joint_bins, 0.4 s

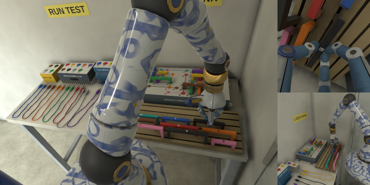R joints 26 35 -8 112 -1 41 -32, 383 -234 43, -15 0 -99, 99 -1 -15, 4, tips 0 -16 145, 6 5 143, -3 5 145. Torso joints 540. Base. Camera -96 -185 645, 68 31 -67, 27 -95 -17

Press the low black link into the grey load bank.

120 114 128 113 127 156 136 84 128 128 128 128 128 128 128 128 128 128 128 128 128
